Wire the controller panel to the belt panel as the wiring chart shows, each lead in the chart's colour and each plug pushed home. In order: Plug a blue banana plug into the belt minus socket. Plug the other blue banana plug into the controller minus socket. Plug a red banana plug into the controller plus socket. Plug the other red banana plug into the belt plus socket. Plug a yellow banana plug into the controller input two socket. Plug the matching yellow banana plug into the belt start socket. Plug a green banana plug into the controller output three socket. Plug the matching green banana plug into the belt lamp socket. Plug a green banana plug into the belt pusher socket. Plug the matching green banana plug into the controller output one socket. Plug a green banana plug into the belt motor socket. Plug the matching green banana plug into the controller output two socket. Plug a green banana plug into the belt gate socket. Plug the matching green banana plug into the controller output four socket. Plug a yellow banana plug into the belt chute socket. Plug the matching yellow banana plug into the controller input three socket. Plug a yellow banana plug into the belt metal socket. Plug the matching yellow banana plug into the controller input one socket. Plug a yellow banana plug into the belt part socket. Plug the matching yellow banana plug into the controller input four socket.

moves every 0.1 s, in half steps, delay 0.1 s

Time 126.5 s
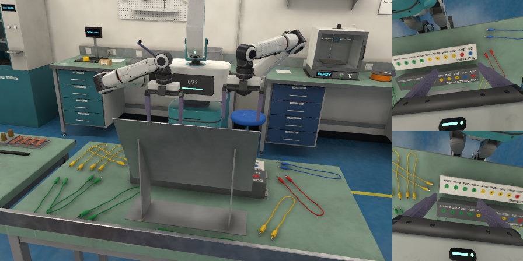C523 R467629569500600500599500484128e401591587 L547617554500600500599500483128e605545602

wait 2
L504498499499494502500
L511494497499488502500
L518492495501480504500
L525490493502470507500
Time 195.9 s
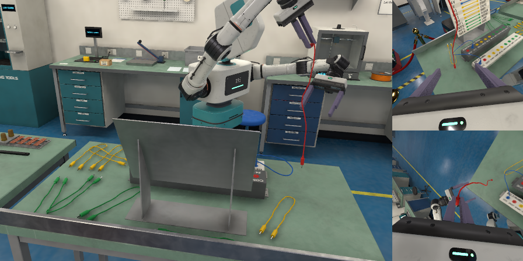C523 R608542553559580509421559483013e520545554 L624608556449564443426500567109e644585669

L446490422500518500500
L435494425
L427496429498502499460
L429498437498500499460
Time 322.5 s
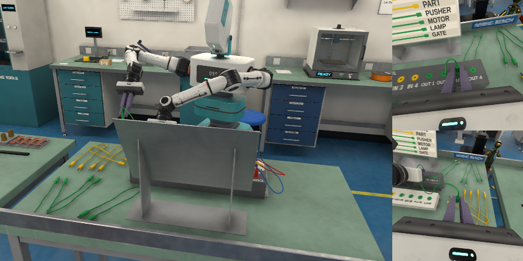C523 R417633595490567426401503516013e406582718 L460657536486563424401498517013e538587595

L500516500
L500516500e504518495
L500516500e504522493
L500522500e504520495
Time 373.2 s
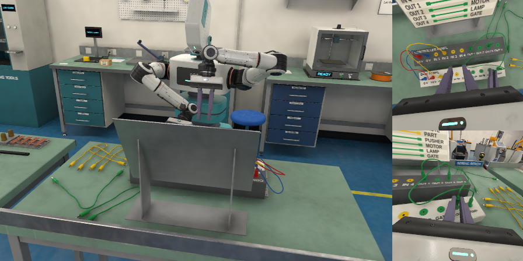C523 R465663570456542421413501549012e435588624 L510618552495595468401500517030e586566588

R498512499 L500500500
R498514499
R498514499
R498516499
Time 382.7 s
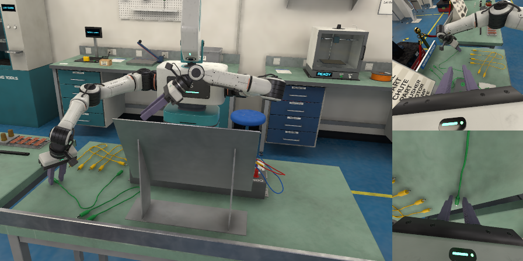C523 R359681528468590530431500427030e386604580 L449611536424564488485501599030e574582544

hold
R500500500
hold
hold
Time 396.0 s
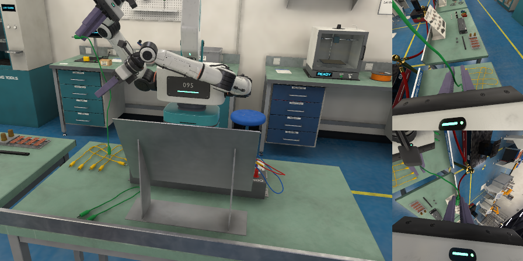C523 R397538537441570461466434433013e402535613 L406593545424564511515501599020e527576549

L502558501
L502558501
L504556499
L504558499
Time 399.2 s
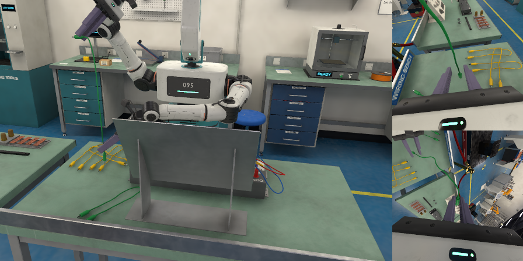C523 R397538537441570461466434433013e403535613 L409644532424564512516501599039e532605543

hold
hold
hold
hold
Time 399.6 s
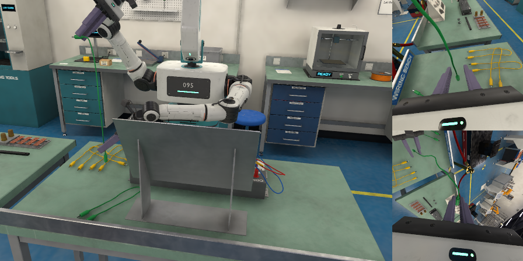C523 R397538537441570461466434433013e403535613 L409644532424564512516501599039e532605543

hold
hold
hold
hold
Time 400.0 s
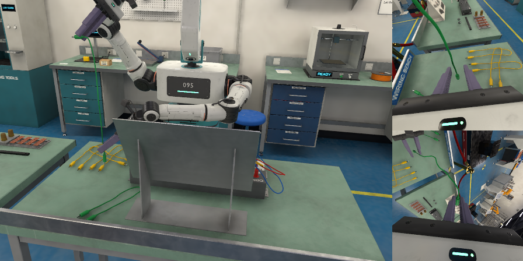C523 R397538537441570461466434433013e403535613 L409644532424564512516501599039e532605543

hold
hold
hold
L502510499
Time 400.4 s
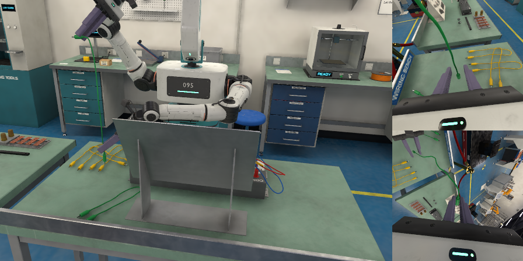C523 R397538537441570461466434433013e403535613 L409644532424564512516501599039e532605543

L505520497
L507530496
L510536495
L509534496
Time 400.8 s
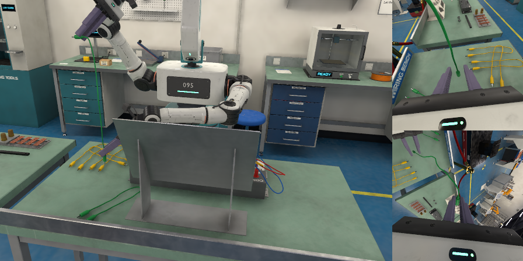C523 R397538537441570461466434433013e403535613 L410649532424564512516500599039e533607543

L505524497
L502512499
hold
hold
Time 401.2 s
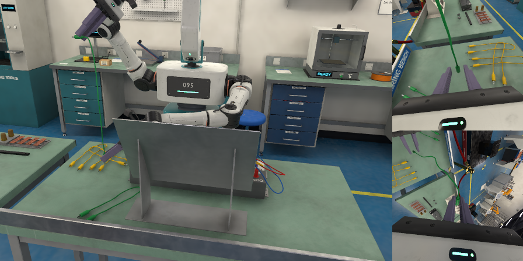C523 R397538537441570461466434433013e403535613 L411653531424564512516501599039e534610543

L500500500500500500461
hold
hold
hold
hold
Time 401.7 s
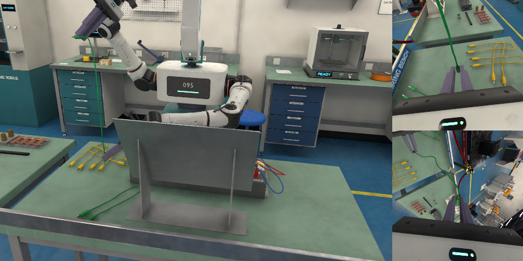C523 R397538537441570461466434433013e403535613 L411653531424564512516501599013e534610543

hold
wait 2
R498502499 L516492509
R495506496 L534484518e541480487
R489510495 L560470530
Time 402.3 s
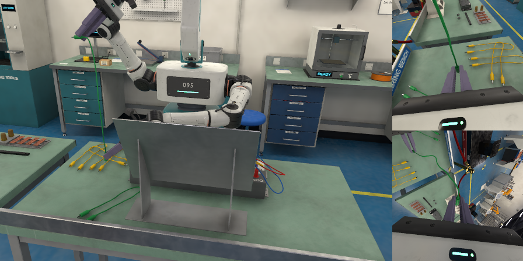C523 R396538536441570461466434433013e402535613 L414651533424564511515501599012e539608542

R485514494 L583460543
R484518491 L596454551
R484518491 L599452554502502499500
R482524491 L597452552
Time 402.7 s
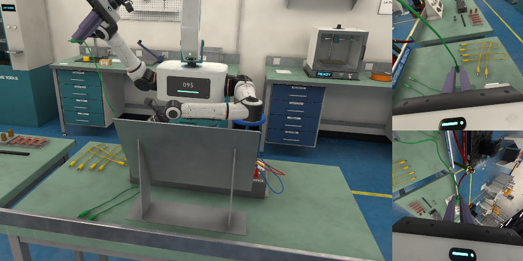C523 R393542535441570461466434433013e400537613 L431643542424564511515501599012e555602540

R482536491e479512508 L592452548
R485564494 L582456541
R488588497 L574458532
R487608496 L565458525
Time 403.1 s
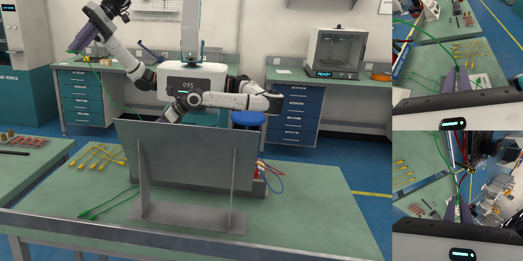C523 R390555533440570460466433434013e391542615 L452632552424564511515501599012e578595543

R489618495 L560458522
R491620495 L561458520e557480525
R491616495499500498500 L559460517501500498500
R498606491492504493500e468536503 L548470506502490494500
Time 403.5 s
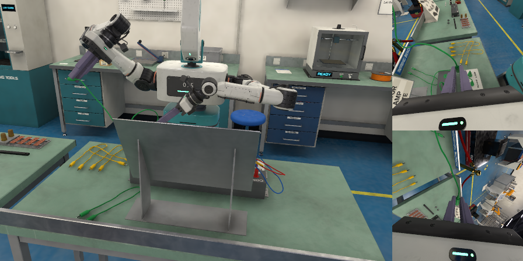C523 R387578532440570460466433434013e383549615 L464624556424564511515501599012e588592547

R506590485481508486500 L533480487505478491500
R519570477469512478500 L517496463504462487500
R527554471459514469500 L504510445505450483500
R533546466452516463500 L498516437505442483500
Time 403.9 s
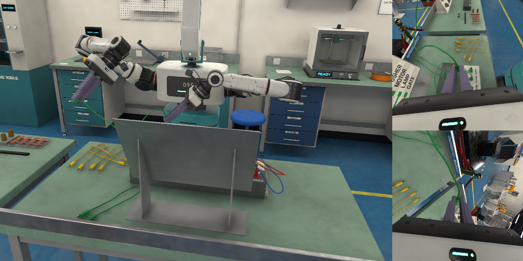C523 R391598527447568450450427453013e375559615 L470622550430571494488497599012e592583551

R533542466451518461500 L497516432503438484500
R535540466454516459500 L497514432500438487500
R535540466456516458500 L499514433498438491500
R535542466457514454500e482536503 L498514435497436497500e435458495
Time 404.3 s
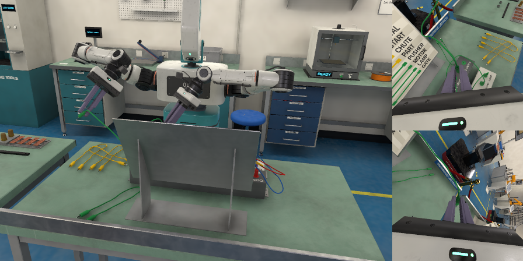C523 R398606521458563435427433483013e371565616 L470625537444577469450498587012e584575549

R535542466460512453500 L498512435494436498500
R534540468460512451500 L500510435491436502500
R534538468463510448500 L500510435491438504500
R534538468467508449500 L502510438488440507500
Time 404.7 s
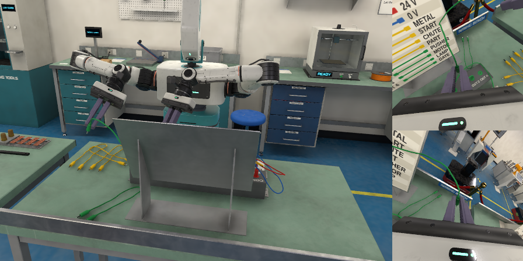C523 R406616513474553419406468509013e366577616 L470628521468575441413501549012e564567547

R531536472470508452500 L502510444486444506500
R525528478478506462500e492530498 L500508458488458507500
R517518486485502475500e496516501 L499504475493474504500
R508506494493500488500e497508503 L501502488497488503500
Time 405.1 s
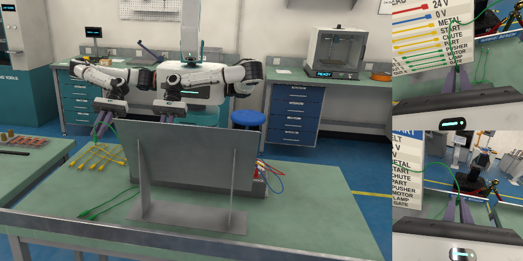C523 R412622508484544412401498516013e365584615 L470629512486568428402500518012e551567547

hold
R500500500500500500500 L502500501500500500500
hold
L499500502
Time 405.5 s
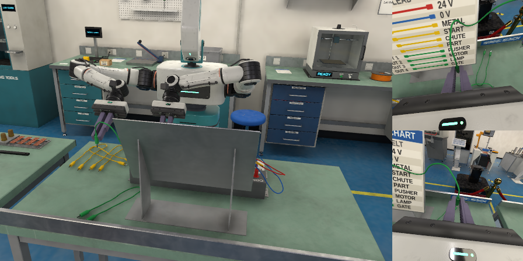C523 R412622508485544411401500516013e364584615 L470629511487568427401499517012e551567547

hold
hold
hold
L499502502
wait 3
B497500500
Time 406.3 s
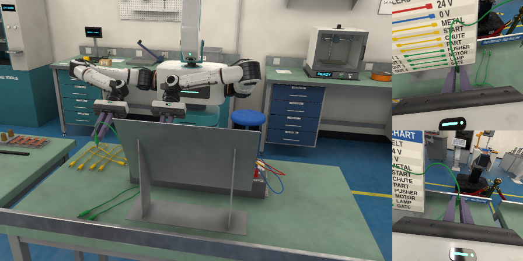C523 R412622508485544411401500516013e364584615 L470629512487568427401499517012e550567547

B488500500
B476500500
L501496504 B464500500
B454500500
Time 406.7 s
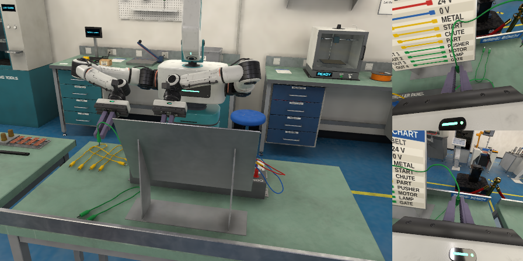C523 R413622514485544412401500516013e365584620 L471630518487568428401499517012e551567552

B447500501
B441500501
B437500501
B436500500
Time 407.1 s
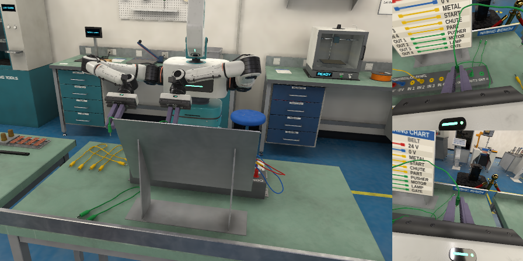C523 R418622538485544411401500516013e369584642 L476629542487568428401499517012e556567574

B438500500
B443500500
B449500501
B458500501
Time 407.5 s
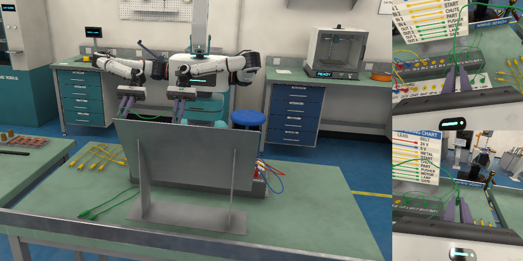C523 R423622567485544411401500516013e375584674 L481629571487568427401499517012e562567606

B468500500
B479500500
hold
hold
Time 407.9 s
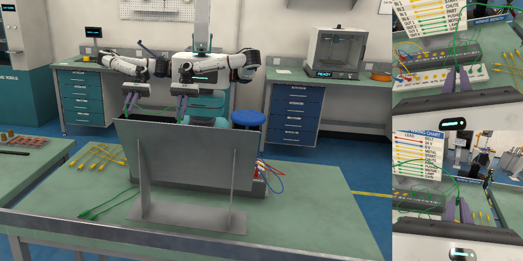C523 R425622577485544411401500516013e377584683 L483629581487567427401499516012e563567616

hold
hold
hold
hold
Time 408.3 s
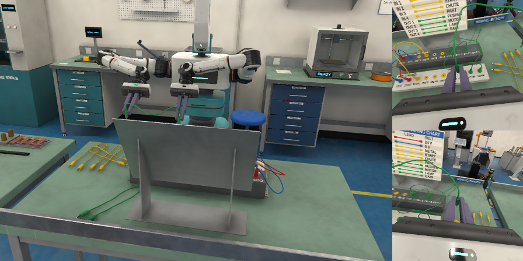C523 R425622576485544411401500516013e377584683 L483629580487568427401499516012e563567616

hold
L497502482
L490504462
L482510432
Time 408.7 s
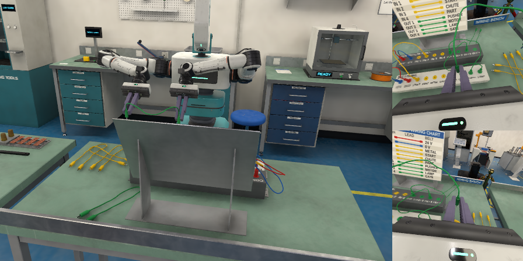C523 R425622576485544411401500516013e377584683 L482630578488568428401499516012e563568616

L477512408
L475512393
L473514386e473530492
L472518390
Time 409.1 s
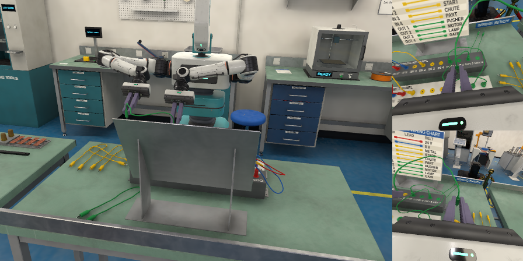C523 R425622576485544411401500516013e377584683 L478632557488568428401500516012e560573614

L475526399498502501500
L480542419
L486556440
L491560466
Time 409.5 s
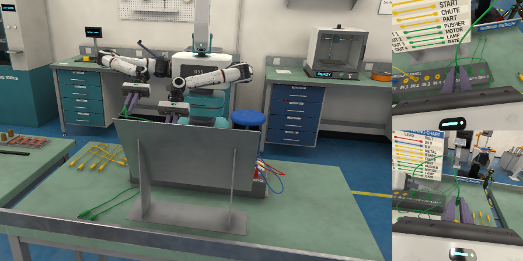C523 R425622576485544411401499516013e377584683 L473640537488568428401500516012e552582612

L496558486
L499546496
L501534498
L500518500
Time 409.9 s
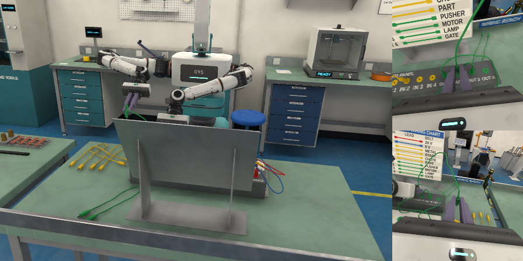C523 R425622576485544411401500516013e377584683 L472651534487568427401499517012e549590612

L499508502
hold
L500502500
hold
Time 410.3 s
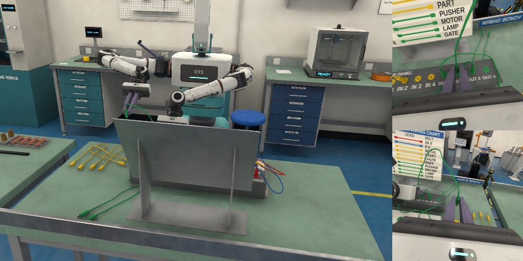C523 R425622576485544411401500516013e377584683 L472653534487568427401499517012e548591612

hold
hold
hold
hold
L501498498
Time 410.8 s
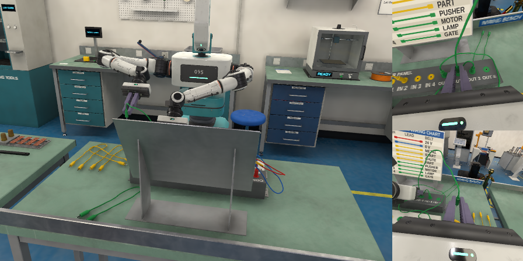C523 R425622576485544411401500516013e377584683 L472653534487568427401499517012e548591612

hold
hold
hold
L502500509
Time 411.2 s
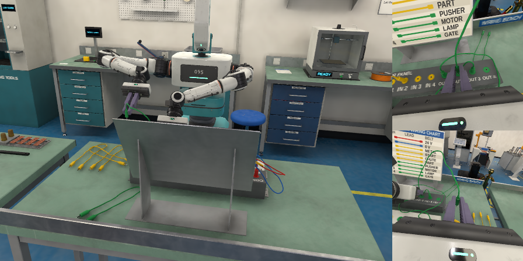C523 R425622576485544411401500516013e377584683 L472653534487568427401499517012e548591612

L504500522
L507500533
L508498536
L505498526
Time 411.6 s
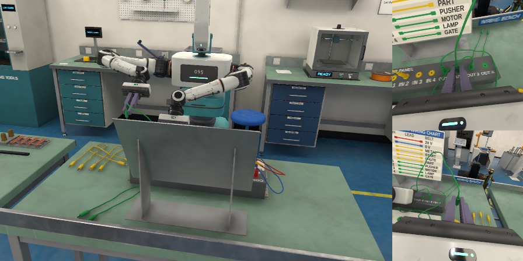C523 R425622576485544411401500516013e377584683 L473653540487567427401499517012e552589611

L501500511
L498504493
L495504480
L494504471
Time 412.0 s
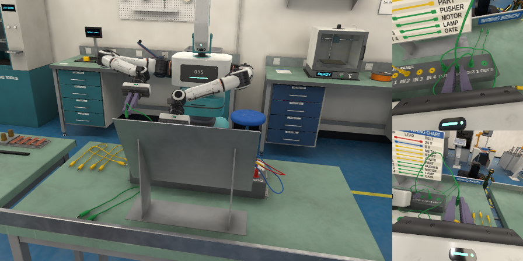C523 R425622576485544411401500516013e377584683 L473653539487568428401499517012e551590611

L494502471
L494500477
L496498484
L498498491
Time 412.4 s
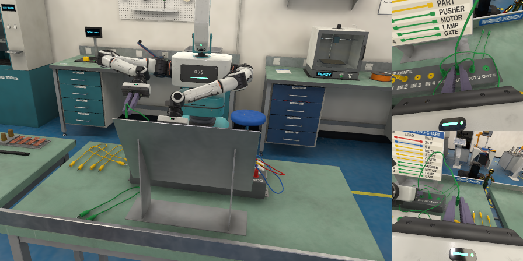C523 R425622576485544411401500516013e377584683 L472653535487568428401500517012e549592611

L499500496
L501500498
hold
hold
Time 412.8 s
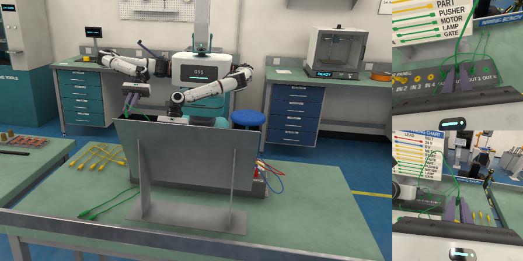C523 R425622576485544411401500516013e377584683 L472653534487568428401499517012e548592611

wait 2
L501500498
L503502497
L503504497e500498500
L502506499e496494501
L500508500e498498501
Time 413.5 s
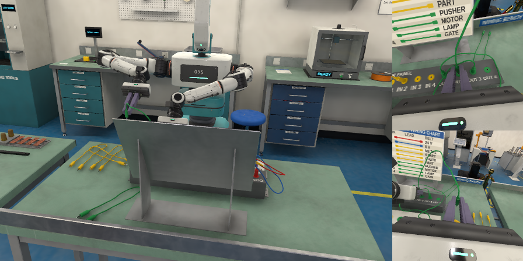C523 R425622576485544411401500516013e377584683 L473654533487568428401499517012e548592611

L499510502e498506499
L499514502
L498520501
L498524499
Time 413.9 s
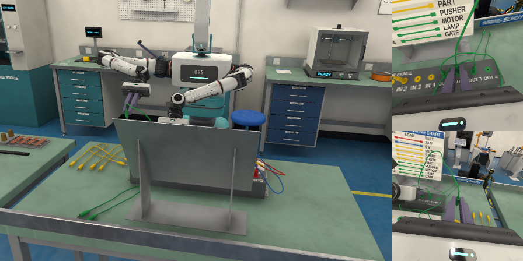C523 R425622576485544411401500516013e377584683 L473654533487567427401500517012e548592612

L498528499
L499534502
L499538502
L500504500504500499500
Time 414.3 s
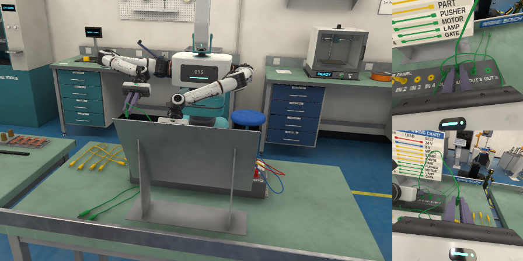C523 R425622577485544411401500516013e377584683 L473654533487565425401499517013e548593612

hold
hold
hold
hold
